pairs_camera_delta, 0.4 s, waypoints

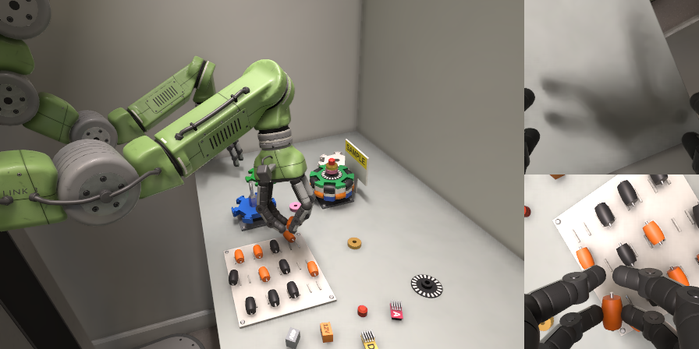R 50 92 644, 17 95 25, -93 7 36, 4, tips 18 -12 145, 18 9 144, -18 15 146, -18 -15 146. L -137 -49 1020, 10 86 51, -96 -5 29, 123, tips 18 70 147, 18 -69 147, -18 -69 147, -18 69 147. Base. Camera 513, -10 -85 -51

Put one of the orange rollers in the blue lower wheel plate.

R: position x=-40 y=-68 z=+78 rotation rx=-0.3 ry=+23.1 rz=+7.6 thumb thumb_x=+0 thumb_y=+0 thumb_z=+0 index index_x=+0 index_y=+0 index_z=+1 middle middle_x=+0 middle_y=-6 middle_z=-2 ring ring_x=+0 ring_y=+6 ring_z=-1 | L: position x=+0 y=+0 z=+0 grip=-1 thumb thumb_x=+0 thumb_y=+0 thumb_z=+0 index index_x=+0 index_y=+0 index_z=+0 middle middle_x=+0 middle_y=+0 middle_z=+0 ring ring_x=+0 ring_y=+0 ring_z=+0 | base forward=+0 left=+0 turn_left=+0.0
